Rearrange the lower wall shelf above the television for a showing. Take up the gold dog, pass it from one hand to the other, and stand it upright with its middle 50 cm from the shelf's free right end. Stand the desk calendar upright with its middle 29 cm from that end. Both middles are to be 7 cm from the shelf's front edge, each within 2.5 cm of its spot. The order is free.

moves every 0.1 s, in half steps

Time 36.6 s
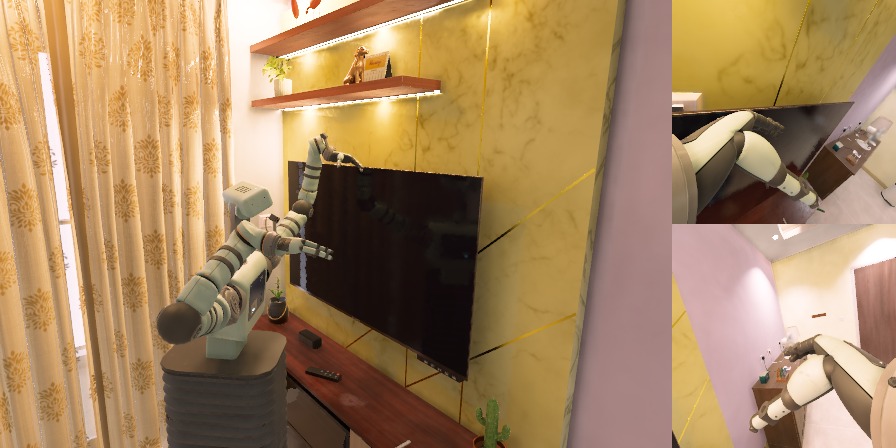C512 R489571509585543532545473415081t513490603i518589604m503590605e414595456 L512524666526546415406490466081t513510603i518411604m503411605e460574701

R497498500 L497498500t500499500
L493498502500500497500t500495501i500505501m500505500
L486498504501500493500t500496501
L477498513501500486500t500493501i500505501m500505500
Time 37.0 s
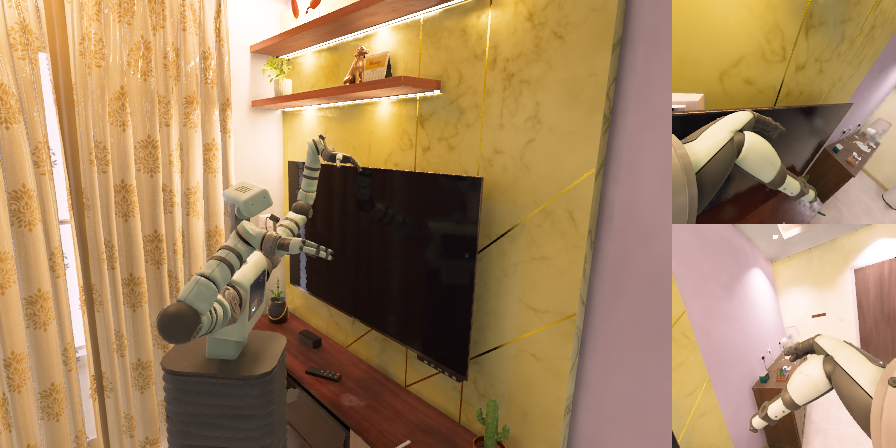C512 R489571509585543532546473415081t513490603i518589604m503590605e414595456 L510524666528545415406494466079t513506604i518416605m503415605e459575702

L470500522499500479500i500504500m500505500
L463500527498500473500t500494501i500503501m500502500
L458496531499502469500t500483501i500511501m500506500
L461490527500502464500t500497500i500502500m500502500
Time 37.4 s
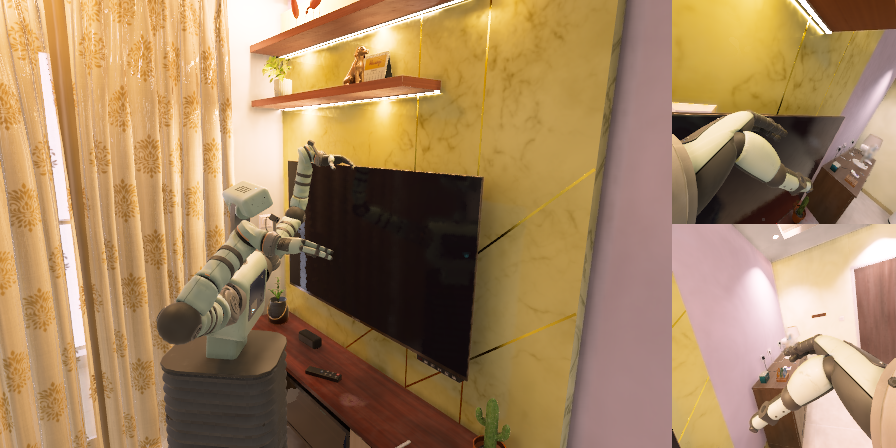C512 R489571509585543532546473415081t513490603i518589604m503590605e414595456 L503524672536537415407514466060t513494606i518424607m504420605e451582710

L466484524500502464500t500489500i500507500m500505500
L472476516502502466500t500509499i500495499m500499500
L478470508503502464500
L485466506503504464500
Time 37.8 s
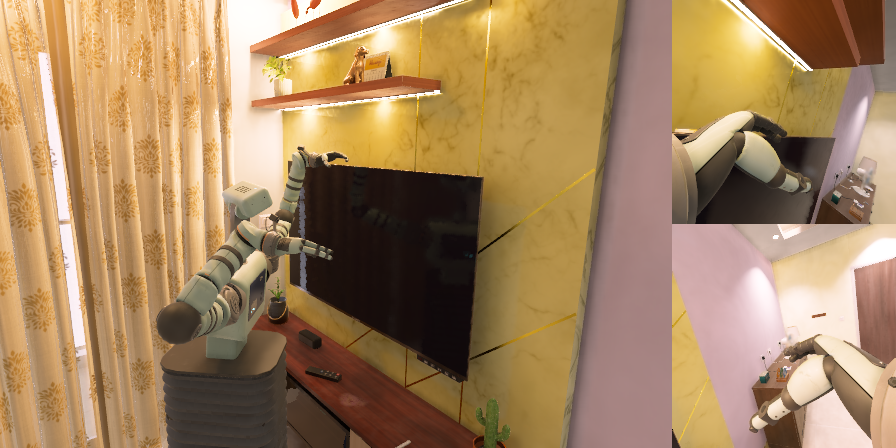C512 R489571509585543532546473415081t513490603i518589604m503590605e414595456 L498519676544528415414540468067t513500605i518421606m504420605e437586715

L491464505503504464500e448494502
L493462505501502463500e466496501
L498462503500502464500
L499464502500504464500
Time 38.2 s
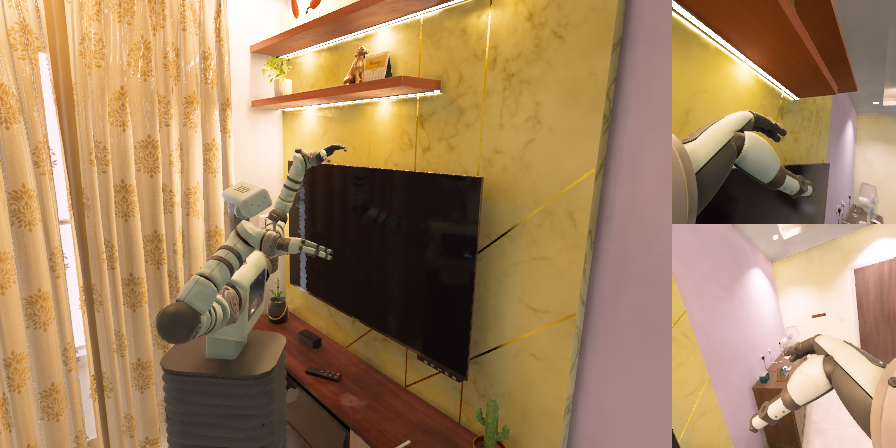C512 R489571509585543532546473415081t513490603i518589604m503590605e414595456 L497511677548516414427562471070t513502605i518420606m504420605e430586716

L502464501500502464500
L503464500500500464500
L502462494498502463500
L502462491498502463500
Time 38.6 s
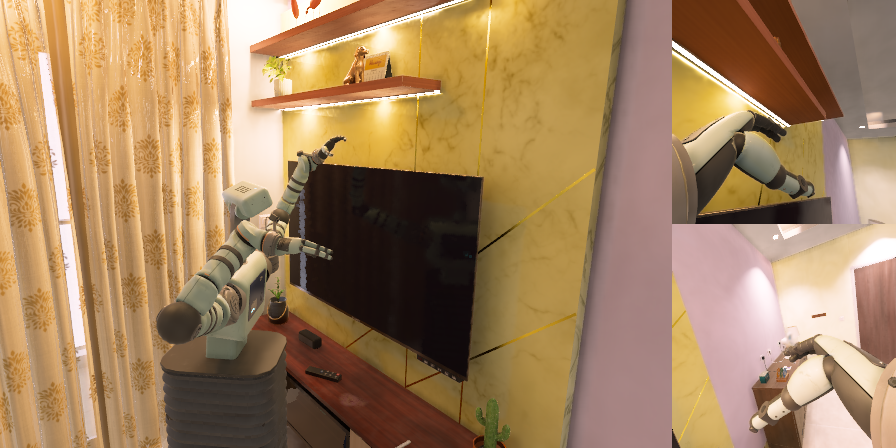C512 R489571509585543532546473415081t513490603i518589604m503590605e414595456 L498503676550502413447580471070t513502605i518420605m504420605e432586716

L501462488498500463500
L501462486498500463500
L502464484497500465500
L502464481496498463500e556510493
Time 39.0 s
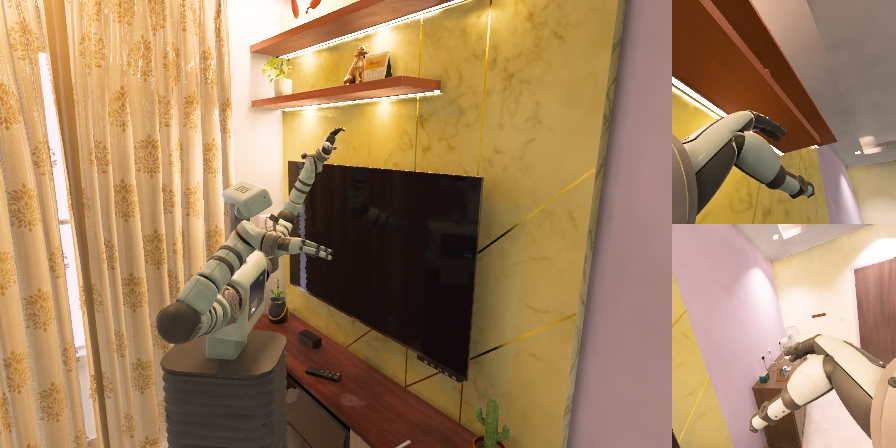C512 R489571509585543532545473415081t513490603i518589604m503590605e414595456 L499495673549487414471591470070t513502605i518420605m504420605e439587715

L502464481494496465500e567514489
L502466481492496465500e571514484
L500468480492496465500
L500472477489494466500
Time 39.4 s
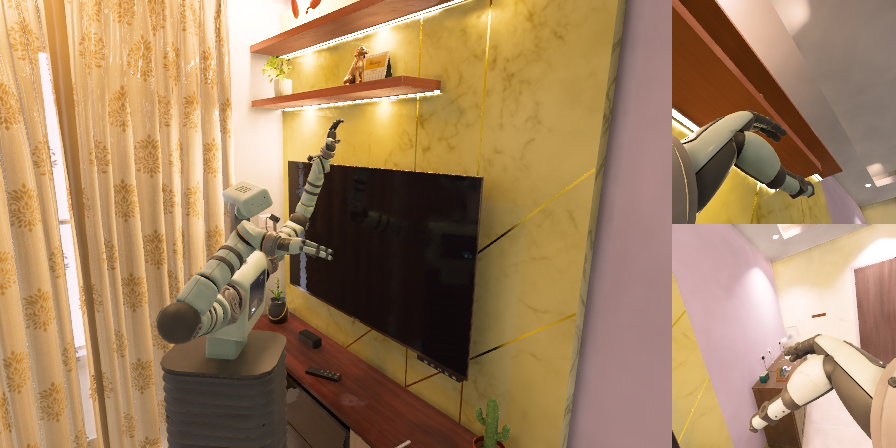C512 R489571509585543532546473415081t513490603i518589604m503590605e414595456 L500488669547470417496593464070t513502605i518420605m504420605e454589712

L501472476486494466500
L503474474486492469500
L504476472482490471500
L504476475478490473500
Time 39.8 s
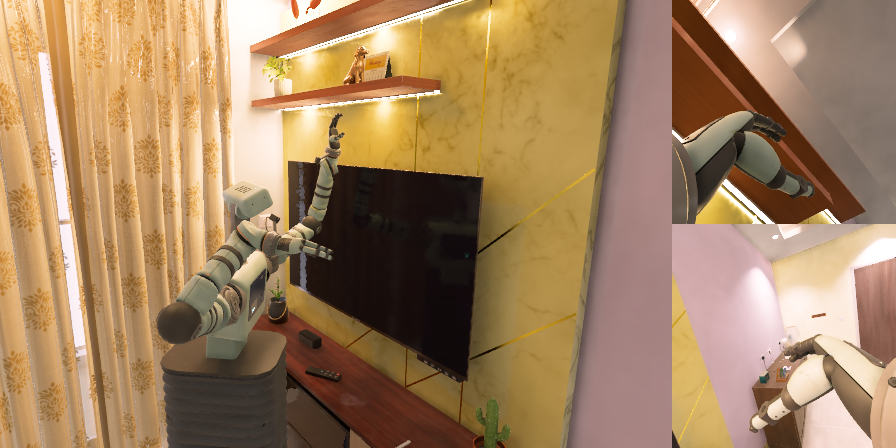C512 R489571509585543532545473415081t513490603i518589604m503590605e414595456 L502482664543449425521586454070t513502605i518420605m504420605e469592705

L504476475477490477500
L504476475475488480500e540494463
L499476476472486483500e534488463
L495478478470486486500e525486469
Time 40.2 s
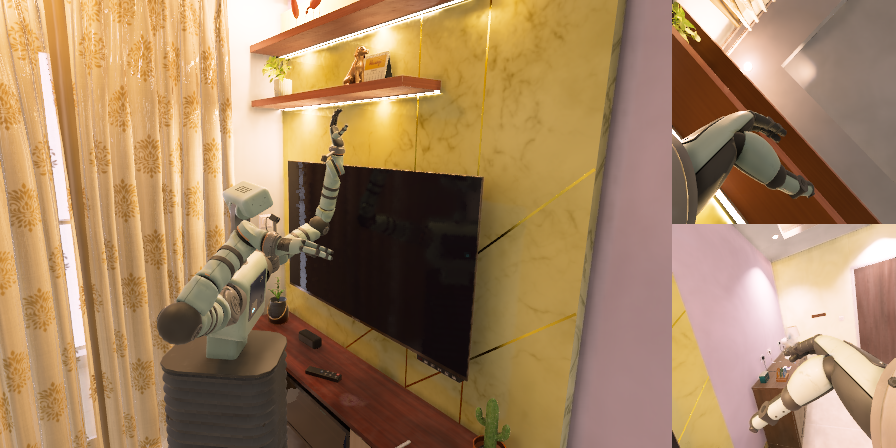C512 R489571509585543532545473415081t513490603i518589604m503590605e414595456 L503477659541430441537571441070t513502605i518420605m504420605e478591696

L490478480469486491500
L490478484468486495500
L490478487467486500500
L489478494468486505500
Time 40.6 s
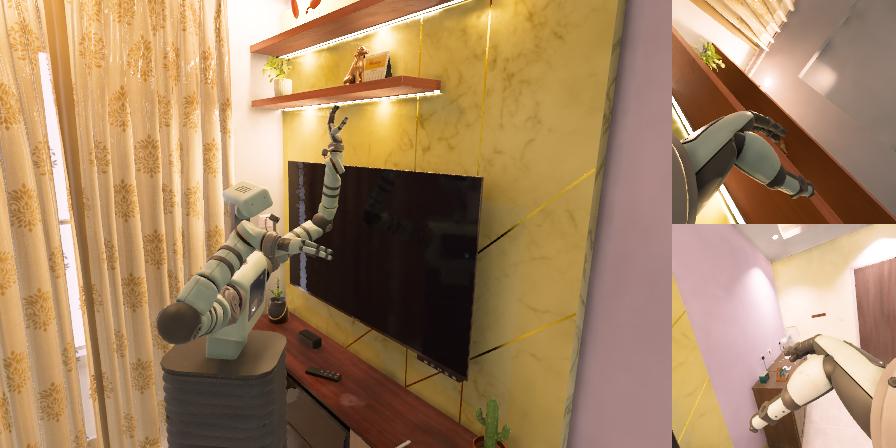C512 R489571509585543532545473415081t513490603i518589604m503590605e414595456 L501472657544418465546554430070t513502605i518420605m504420605e482586689

L489478501470486509500
L485478509470488512500
L486478514469488516500
L485478522470488519500
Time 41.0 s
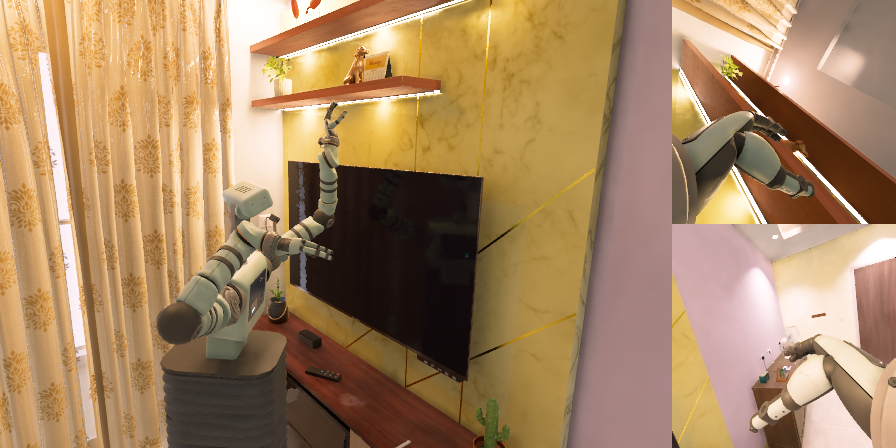C512 R489571509585543532545473415081t513490603i518589604m503590605e414595456 L500467659556418489548542423070t513502605i518420605m504420605e484579682

L483478525471490521500
L481480528473492522500
L480482532474492523500
L480484532476492524500
